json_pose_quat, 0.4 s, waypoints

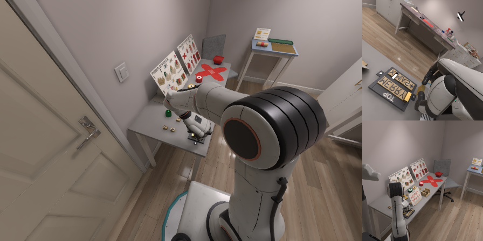R 432 219 92, 2 1 -100, 2 -100 -1, 11, tips 24 43 155, 25 87 157, 9 63 90, -15 60 80, -31 59 72. Base. Camera 13 182 721, 60 21 -77, 33 -95 0
{"arm": {"position": [0.432, 0.219, 0.092], "rotation": [0.007, -1.000, -0.011, -0.011], "gripper": 0.011, "thumb": [0.024, 0.043, 0.155], "index": [0.025, 0.087, 0.157], "middle": [0.009, 0.063, 0.090], "ring": [-0.015, 0.060, 0.080], "little": [-0.031, 0.059, 0.072]}, "base": [0.000, 0.000, 0.000]}

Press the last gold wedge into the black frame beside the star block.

{"arm": {"position": [0.436, 0.198, 0.070], "rotation": [-0.002, -0.999, 0.036, -0.014], "gripper": 0.000, "thumb": [0.026, 0.051, 0.152], "index": [0.026, 0.080, 0.153], "middle": [0.009, 0.064, 0.089], "ring": [-0.015, 0.061, 0.080], "little": [-0.030, 0.059, 0.072]}}
